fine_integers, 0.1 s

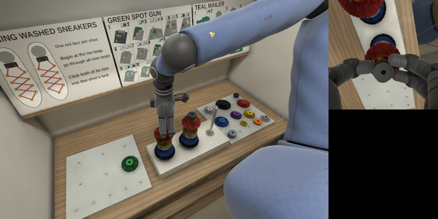R 506 -109 1041, -1 0 -100, -88 48 1, 25, tips 0 -26 158, 15 17 159, -15 26 161. Base. Camera 152 132 1542, 61 -41 -68, -57 -82 -2
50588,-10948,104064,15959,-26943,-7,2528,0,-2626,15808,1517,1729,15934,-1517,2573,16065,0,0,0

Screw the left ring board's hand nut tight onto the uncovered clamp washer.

50619,-10836,104117,16429,-26664,-16,969,0,-1743,15431,1517,1324,15649,-1517,1458,15668,1,2,-1
